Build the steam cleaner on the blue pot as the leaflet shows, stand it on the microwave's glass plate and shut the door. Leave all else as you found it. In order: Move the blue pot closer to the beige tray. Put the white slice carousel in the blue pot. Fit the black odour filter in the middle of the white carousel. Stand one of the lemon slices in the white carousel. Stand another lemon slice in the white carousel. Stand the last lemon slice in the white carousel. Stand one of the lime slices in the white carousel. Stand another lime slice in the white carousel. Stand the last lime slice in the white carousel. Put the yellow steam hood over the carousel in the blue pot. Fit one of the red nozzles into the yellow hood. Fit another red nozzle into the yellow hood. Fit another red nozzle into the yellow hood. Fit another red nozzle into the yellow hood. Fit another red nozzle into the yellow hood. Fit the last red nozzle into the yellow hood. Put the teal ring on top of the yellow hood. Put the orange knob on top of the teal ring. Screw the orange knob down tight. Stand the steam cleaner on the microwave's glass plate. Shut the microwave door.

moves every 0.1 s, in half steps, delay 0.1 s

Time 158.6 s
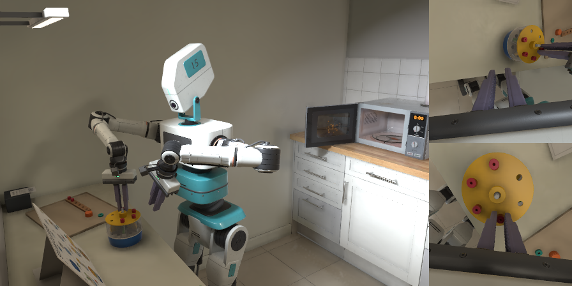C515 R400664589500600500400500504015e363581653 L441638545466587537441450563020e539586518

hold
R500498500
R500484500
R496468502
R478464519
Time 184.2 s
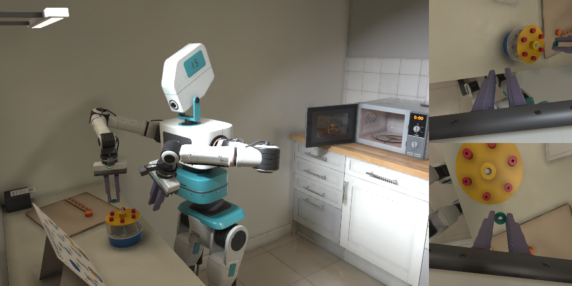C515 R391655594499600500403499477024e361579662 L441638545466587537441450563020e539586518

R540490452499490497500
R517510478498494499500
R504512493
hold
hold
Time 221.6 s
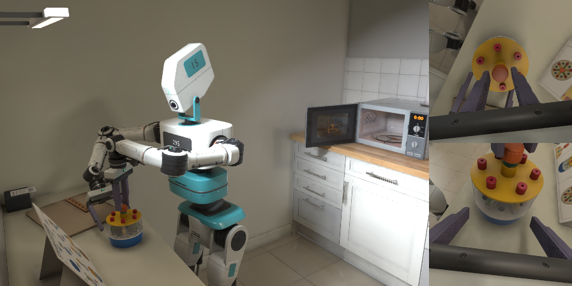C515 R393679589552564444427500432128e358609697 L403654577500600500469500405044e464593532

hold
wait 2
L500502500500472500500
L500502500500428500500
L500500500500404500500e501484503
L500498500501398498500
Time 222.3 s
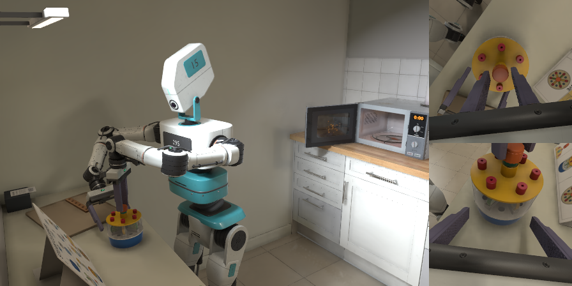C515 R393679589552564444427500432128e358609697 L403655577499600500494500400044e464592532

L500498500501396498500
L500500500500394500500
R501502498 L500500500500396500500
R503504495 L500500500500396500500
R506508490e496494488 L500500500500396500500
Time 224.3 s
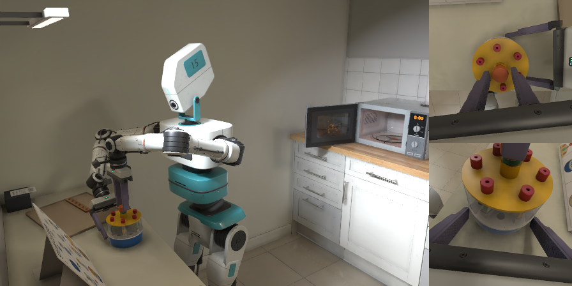C515 R398685583552564444427500432128e357611689 L404655577500600500428500569044e466576536

L500500500500424500460
L500500500500466500460
hold
L500500500500500500462
hold
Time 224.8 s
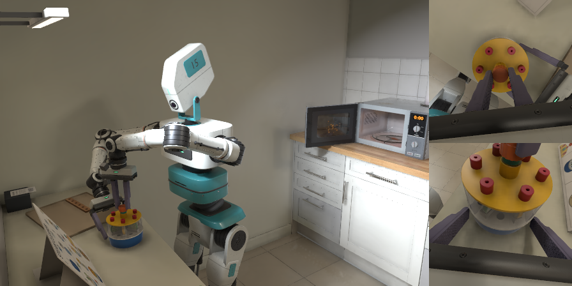C515 R398685583552564444427500432128e357611689 L404655577500600500402500521033e466572537

hold
L500502500500530500500
L500506500500574500500
L500510500500600500500
L500514500500608500500
L501516498500608500500
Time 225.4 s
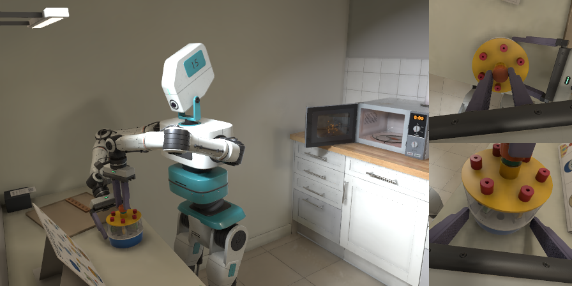C515 R398685583552564444427500432128e357611689 L404655577500600500422500563033e466575536

R500502500500500500489 L501520498500608500500
L501522498500610500500e497522493
R498500499 L501522498500610500500
L501522498500610500500
L501522498500610500500
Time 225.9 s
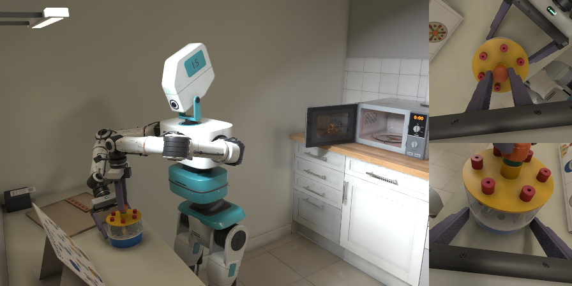C515 R398685583552564444427499432122e357611689 L404655577500600500514500599033e465580534

L501522498500608500500
R498500499500500500494 L501522498500608500500
L501522498499610502500
L501522498499610502500
L499522497499610502500
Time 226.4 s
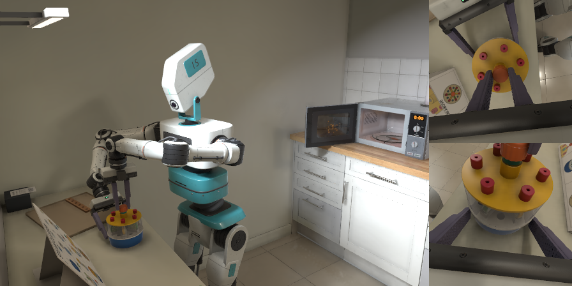C515 R398685583552564444427499432122e357611689 L404655577500600500593500538033e465585533

L499522497499608502500
L499520497499608502500e500514496
L499520497499610502500e499512497
L501520498499610502500
L499520497499608502500
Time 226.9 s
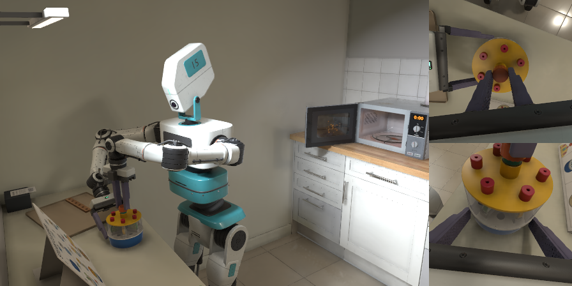C515 R398685583552564444427499432122e357611689 L404655577501600500579499439033e464588533

L499520497500580500500
L501520498502536501500
hold
hold
L501520498500534500500
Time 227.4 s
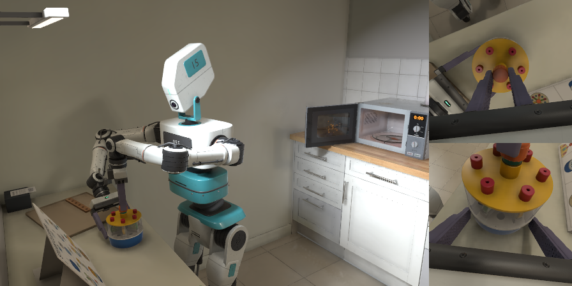C515 R398685583552564444427499432122e357611689 L404655577500600500534500406033e464590532

L501520498500568500500
L501520498500580500500
L501520498500576500500
L501520498500546500500
L501520498500516500500
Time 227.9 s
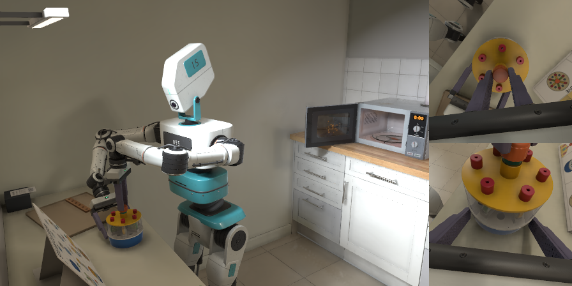C515 R398685583552564444427499432122e357611689 L404655577500600500481500402033e464592532

hold
hold
R498500499500500500510 L501520498500502500511
hold
hold
hold
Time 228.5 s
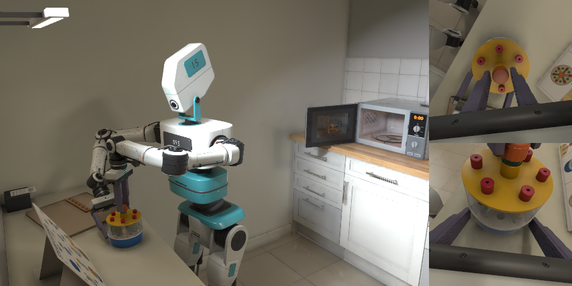C515 R398685583552564444427499432122e357611689 L404657577500600500475500403044e464592532

hold
R502500501
L498498499500478500500
L498496499500436500500
L500496500500410500500
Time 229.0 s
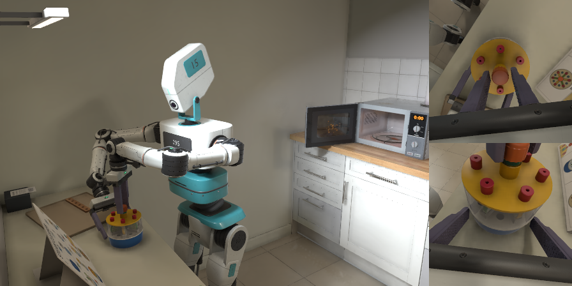C515 R398685583552564444427499432128e357611689 L404657576500600500488500401044e464593532

L502496501502402501500e502486501
L500494500502400501500
L498494499501400498500
L500496500501400498500
L500494500500400500500e503482502
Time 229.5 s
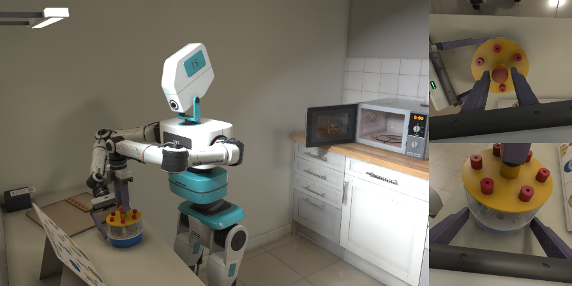C515 R398685583552564444427499432128e357611689 L404656576500600500573500432044e464590532

L500494500500424500460
L500498500500464500460
L500500500500492500460
hold
L500500500500500500467
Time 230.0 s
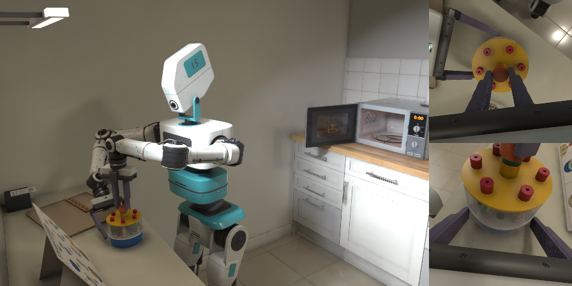C515 R398685583552564444427499432128e357611689 L404655576500600499596499470033e465587533

hold
L500504500500518500500
L500508500500548500500
L500512500500568500500
L500518500500574500500
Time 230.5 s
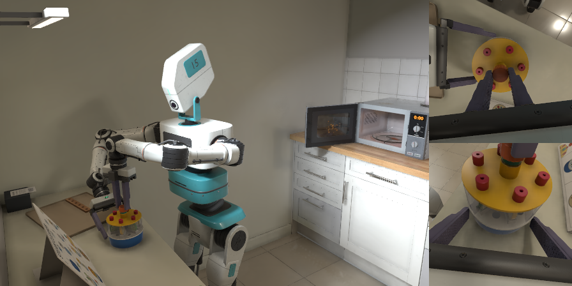C515 R398685583552564444427499432128e357611689 L404655577500600500586500449032e464588533

R500502500501500498489 L500520500500560500500
L501520498500530500500
hold
hold
hold
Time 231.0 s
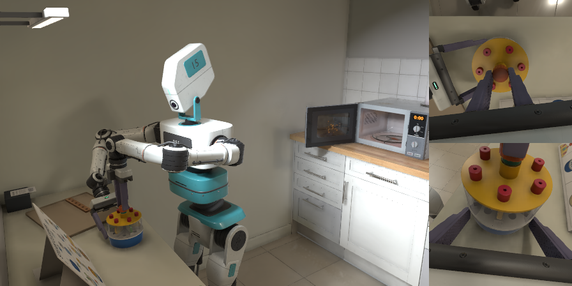C515 R398685583552564444427500432123e357611689 L404655577500600500565500424032e464589532

hold
R498500499500500500493
R498500499500500500504
hold
hold
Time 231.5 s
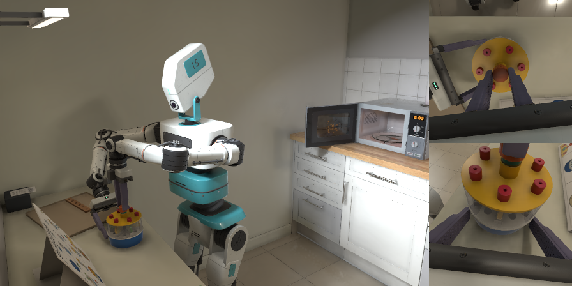C515 R398685583552564444427500432123e357611689 L404655577500600500564500424032e464589532

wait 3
L501520498500536500500
L501520498500570500500
L501520498500580500500
L501520498500576500500
L501520498501552498500
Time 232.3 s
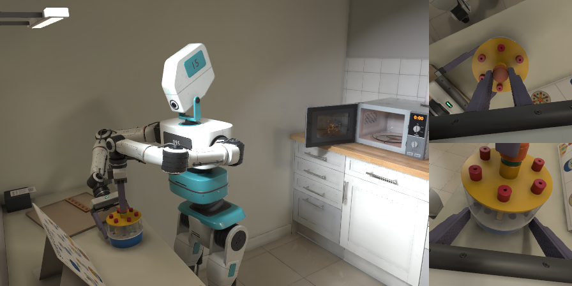C515 R398685583552564443426500433123e357611689 L404655577499600499524500403032e464591532

hold
hold
hold
R500500500500496500510
hold
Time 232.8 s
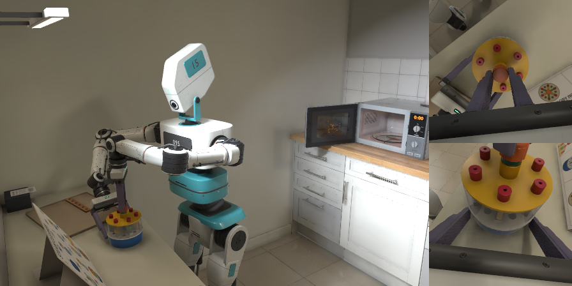C515 R398685583551564443426500433123e357611689 L403655577499600500512500401032e464591532

hold
hold
hold
hold
R495496504
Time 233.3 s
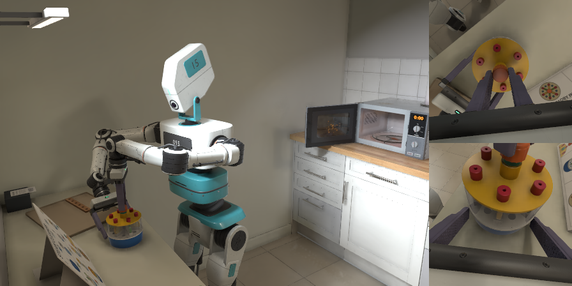C515 R398685583552564444426500432128e357611689 L403655577499600500510500400032e464591532

R484484514
R471466527 L503516499
R462450537498500499500 L503504499501500498500
R455434533493502496500 L504488498501498498500
R455420521488506490500 L502466497501494498500
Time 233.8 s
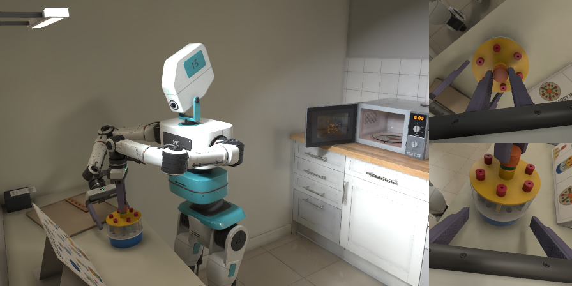C515 R391676589552563443426500432128e358608697 L404655577499600500510500400032e464591532

R458408506483508486500 L495448492500494500500e504466505
R458402495478510483500 L488438485499496502500
R458396487474512481500 L485440476
R459394486472512480500 L480444468
R459396486472514480500e506492516 L478446464
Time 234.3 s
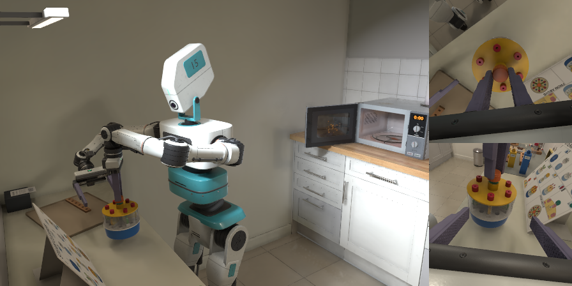C515 R379649589554542427420498440128e362607709 L401641572500600500513500401032e465585533

R460396484474516481500e508492517 L477444462
R468400479476520485460e508498517 L479446463
R482406472477524488460e510498521 L479446463
R495412463479532489460e510496521 L480452468
R505420458482538491500 L483460475
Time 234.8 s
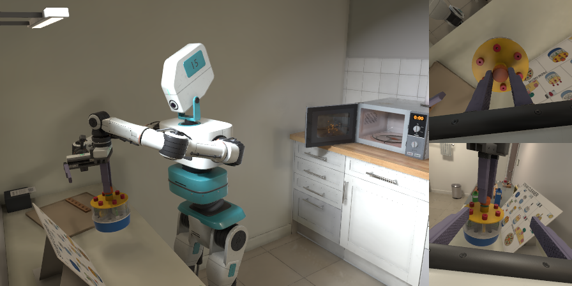C515 R370621583542516411410499457128e364606714 L395627561500600500513500401032e464579536

R511426457484538495500 L489474484
R510436462488536497460 L497486491
R510454473491526496463
R505478489494512498500
hold
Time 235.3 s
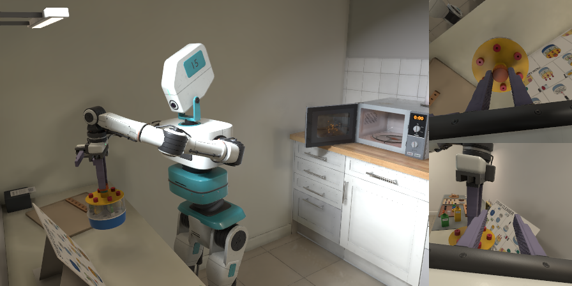C515 R373605573514504401401500486054e365602715 L393623558500600500513500401032e463577539

hold
R502500501
hold
B497500502
B490500508
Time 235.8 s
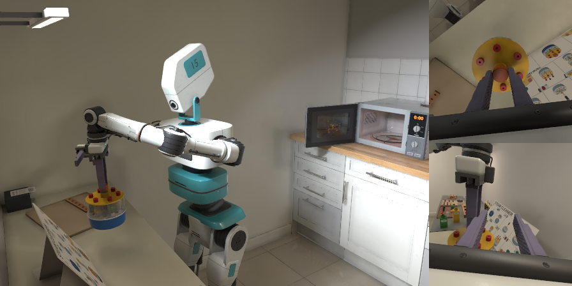C515 R373605573514503401401500486054e365602715 L393623558500600500513500401032e463577538

B479500518
L505492503 B469499528
R506496502 B459499536
L503494502 B451498543
L504494500500498500500 B444497549
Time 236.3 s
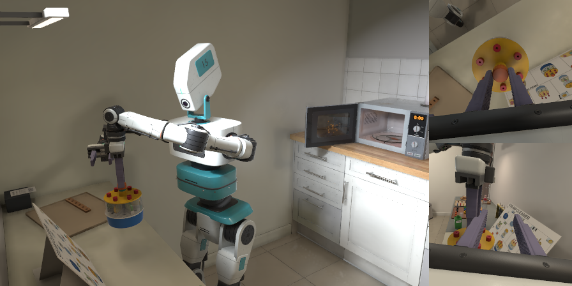C515 R391605574524504403403500476054e369602714 L413623561500600500523500403032e481577547

R503498502 B440497553
B437497556
B435497557
B435497557
B438497555
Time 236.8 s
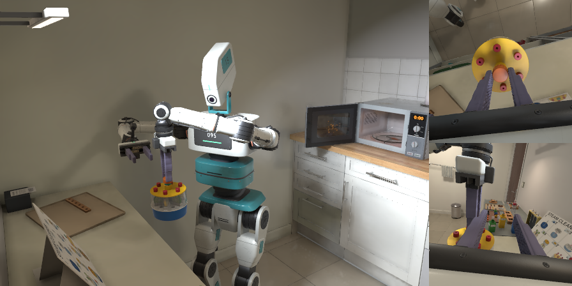C515 R432605582544503410410500456054e379602714 L455623574500600500544500410032e523577573

B442497551
B448497546
B455498540
B463499533
B473499524
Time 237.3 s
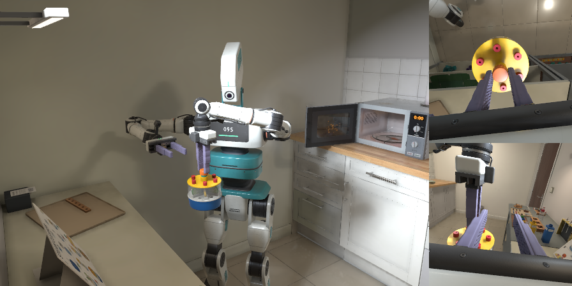C515 R463604596559503419419500441054e388602716 L488623592500600500559500419032e557577605

L497496498 B484499515
R494502498 L494498498 B494500507
L496498500500502500500 B500500504
B502500508
B503500516
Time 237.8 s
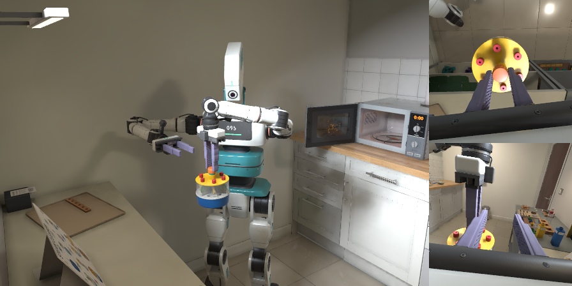C515 R469605598563503422422500437054e390602717 L494623596500600500562500422032e564577615

B503501523
R503500499 L503496499 B504501529
B505500535
R502500501 B506500541
L500494500 B506500546
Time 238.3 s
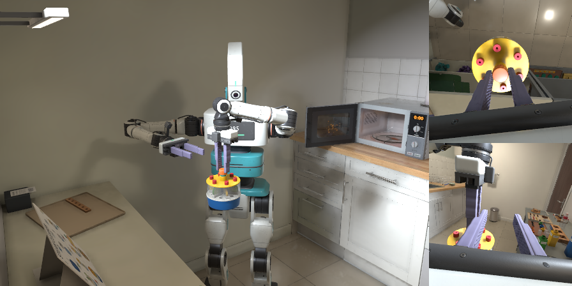C515 R482605590571503429429500429054e390602701 L507623591500600500570500429032e573577616

B507500552
L503494502500498500500 B509500557
B510501561
R503500499 B510501565
B510501570
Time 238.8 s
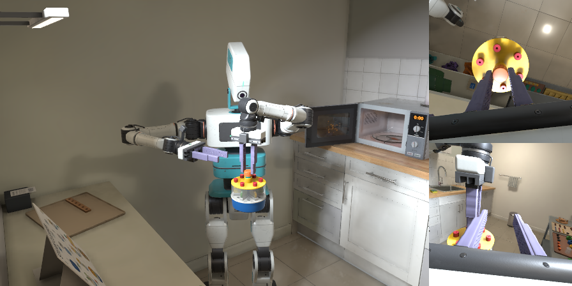C515 R509605578584503446446500416054e395602668 L533623584500600500585500447032e592577623

B511501573
B511501575
L500496500 B512501578
B512501580
B512501581
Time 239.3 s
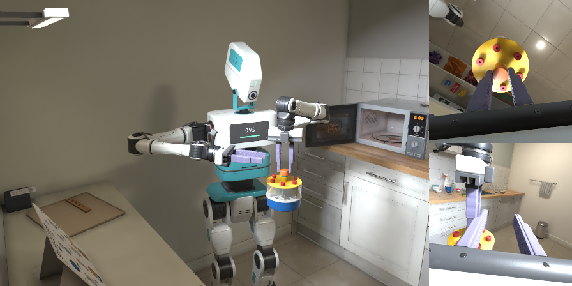C515 R549605572596503473473500404054e413602626 L570623585500600500596500473032e614577639

B512501582
B512501583
B512500582
B512500581
L499494502 B512501580
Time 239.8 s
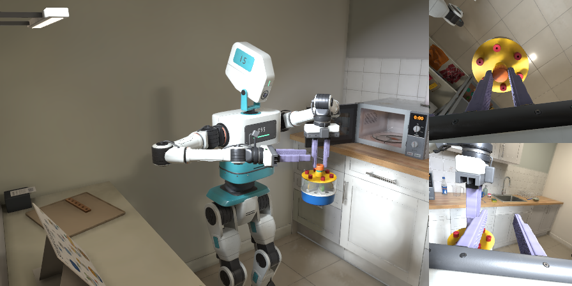C515 R592605579600504505505500400054e446602587 L608623598500600500600500505032e633577663

B512501578
B512501576
B511501573
B511501570
B510500566
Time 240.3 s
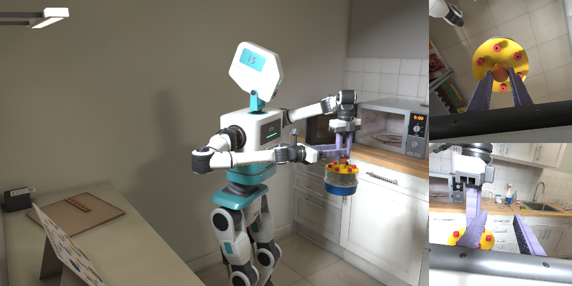C515 R628605597594503534534500406054e487602561 L638623620500600500594500534032e643577690

B509500562
B508501557
B508501552
B507500547
R498500499 L498496499 B507500542
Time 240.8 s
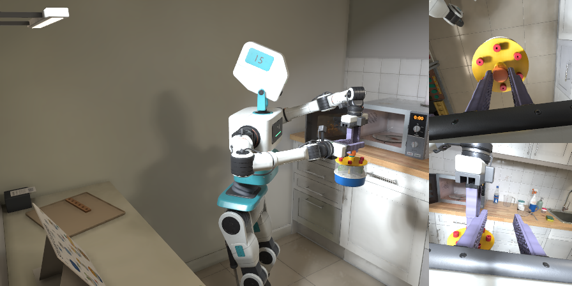C515 R651605618584504554554500416054e523602551 L656623642500600500584500554032e644577712

R497498498 B506500536
L498494499 B504500529
R498500499 L498494499 B503500523
B503500517
R498500496 L499496497500502500500 B502500511
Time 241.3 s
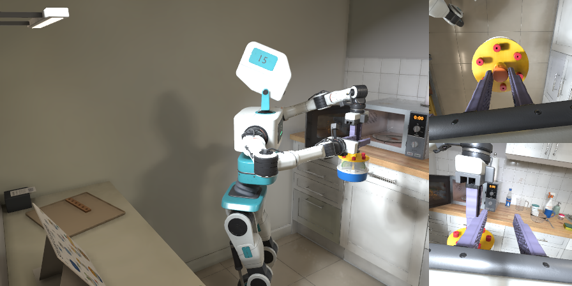C515 R661605630577503564564500423054e543602549 L663623655500600500577500564032e643577724

L499496497
hold
R497498501
L499494502
hold
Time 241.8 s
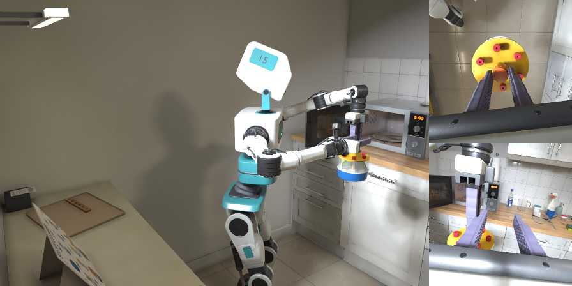C515 R662605631576503565565500424054e546602548 L663623656500600500577500564032e643577725

hold
hold
B501500501
B505500508
B514500521
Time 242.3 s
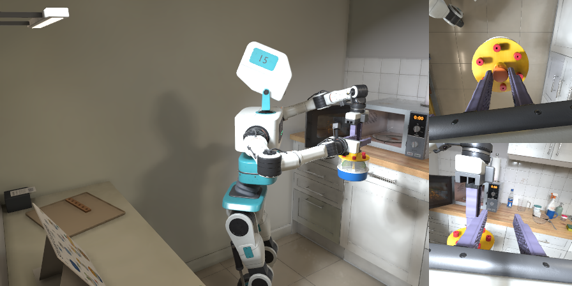C515 R662605631576503565565500424054e546602548 L664623656500600500576500565032e643577726

B524501536
R506502502 L505498503 B534502548
R505502503 B540502558
B545502566
R499500502 L499496502 B547503570
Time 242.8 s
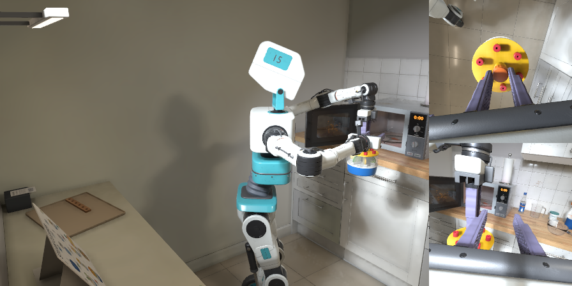C515 R687605650564503577577500436054e581602548 L684623675500600500564500577032e650577738

B547503570
B545503566
B541503560
B534502551
B526501539
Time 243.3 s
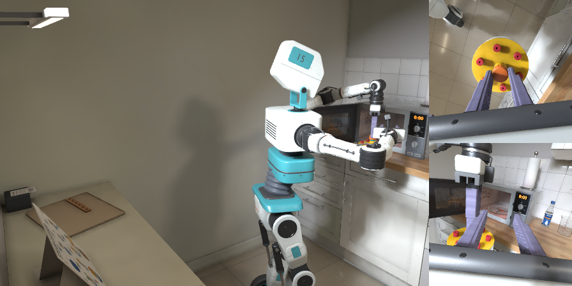C515 R717605684542504591591500458054e641602559 L707624707500600500543500590032e659577760

L495492497 B516500525
L496492495 B507500511
R494496494 L497492493 B504500508
R496498495 B509500517
L501496503 B517501531
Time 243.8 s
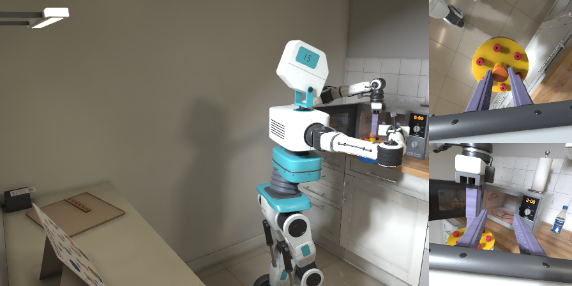C515 R722604695535503594594500465054e661602566 L712623717500600500536500593032e660577768

R506502506 B525501543
B531501554
R499500502 L499496502 B536502563
B539502569
B541503572
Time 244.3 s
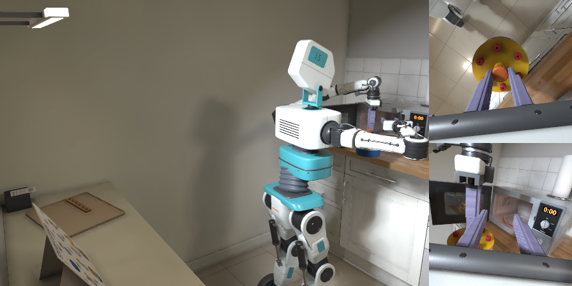C515 R734605726516503599599500484054e695602585 L718623746500600500516500599032e658577783

R499500502 L499496502 B541503572
B540503570
B537502566
B533502559
B528501550
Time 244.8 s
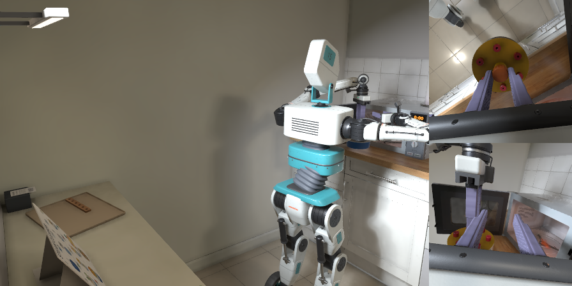C515 R739605771489504599599500511054e739602625 L719624786500600500489500599032e650577806

B522501539
B514501527
R499498494 L499492494 B507500513
R500496493 L500492493
hold
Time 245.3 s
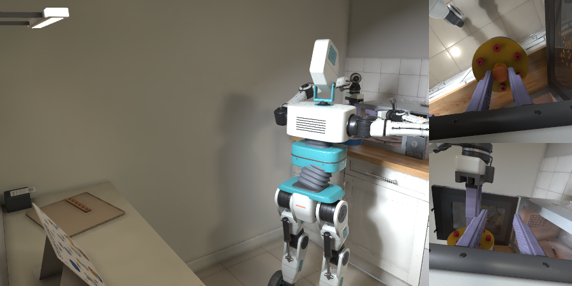C515 R737605789478504597598500522054e756602648 L715623802500600500479500598032e644577816

hold
hold
hold
R498500499
hold
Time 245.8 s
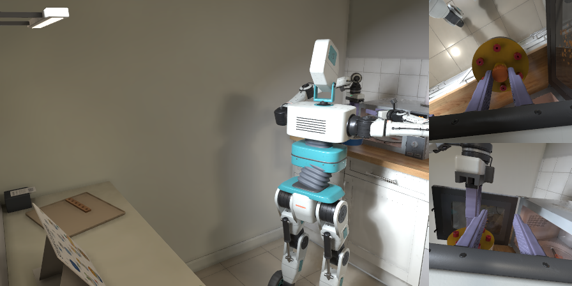C515 R737605788478503598598500522054e756602647 L716623801500600500479500598032e645577815

hold
hold
hold
hold
hold
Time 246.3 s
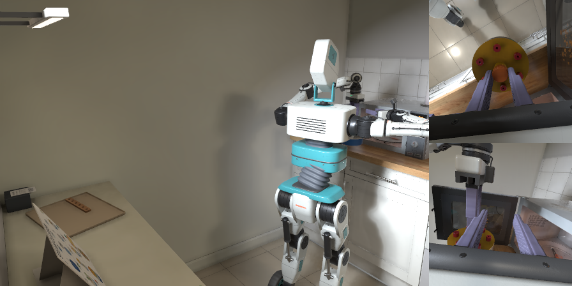C515 R737605788478503598598500522054e756602647 L716623801500600500479500598032e645577816

R498500499
R487508501
R473520502
R457532504503500499500
R445542508504500500500
